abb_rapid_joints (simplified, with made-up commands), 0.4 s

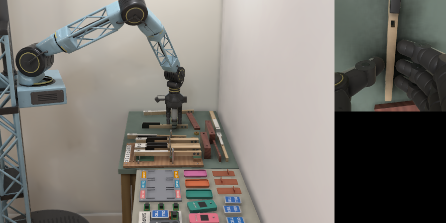R joints 24 59 34 101 -48 35 -34, 736 28 28, 2 6 -100, 32 95 6, 16, tips 0 -21 176, 30 18 178, 0 19 178, -30 18 178. Torso joints 582. Camera 5 -2009 833, 30 90 -32, 95 -32 0
MoveAbsJ [24.2,58.6,34.4,100.6,-48.3,34.9,-33.8], v10, fine, tool0;
g_MoveTo 16.1;
Set_thumb [0.0,-20.9,176.0];
Set_index [30.3,17.9,178.3];
Set_middle [0.0,18.5,177.7];
Set_ring [-30.3,18.4,177.8];
Set_torso [581.8];

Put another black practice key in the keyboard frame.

MoveAbsJ [24.0,58.8,34.1,100.6,-48.4,34.5,-33.6], v10, fine, tool0;
g_MoveTo 11.6;
Set_thumb [0.0,-16.8,176.0];
Set_index [30.3,13.9,178.3];
Set_middle [0.0,15.5,177.7];
Set_ring [-30.3,15.4,177.8];
